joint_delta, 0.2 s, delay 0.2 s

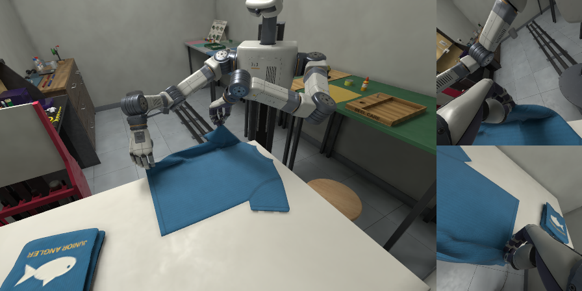R joints 64 36 -34 61 61 -83 -22, 696 -340 855, -10 -7 -99, 86 50 -13, 0, tips 15 41 124, 21 55 126, 4 55 125, -13 49 122, -27 51 110. L joints 77 5 -64 84 99 -86 -43, 446 -122 923, 0 0 -100, 50 87 0, 0, tips 14 -53 119, 21 -54 125, 3 -53 124, -12 -50 122, -28 -52 109. Torso joints 570. Base. Camera 1197 106 1362, -77 -26 -58, -29 96 -5

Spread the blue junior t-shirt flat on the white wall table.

R541462476432486487470500t500501500i500500499m500500500r500500500l500501500 L519517508414549436360500t507475483i499521490m502510495r500500500l500500500 B500500500
